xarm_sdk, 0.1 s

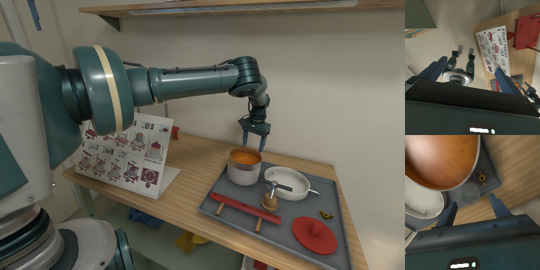R 55 -764 105, 0 1 -100, 99 14 0, 73. L 411 -66 553, 0 0 -100, 0 -100 0, 110. Base. Camera -390 -151 522, 72 -53 -45, -59 -81 2
right.set_servo_cartesian([54.6, -764.1, 105.3, -179.8, -0.6, 97.8])
right.set_gripper_position(563)
left.set_servo_cartesian([411.4, -65.6, 553.5, 179.9, -0.1, 0.1])
left.set_gripper_position(850)
base.move(0.0, 0.0, 0.0)

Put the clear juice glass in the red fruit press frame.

right.set_servo_cartesian([53.0, -765.5, 100.2, -179.8, -0.6, 97.3])
left.set_servo_cartesian([411.4, -65.7, 553.4, 180.0, -0.1, 0.1])
base.move(0.1, 0.0, 0.0)
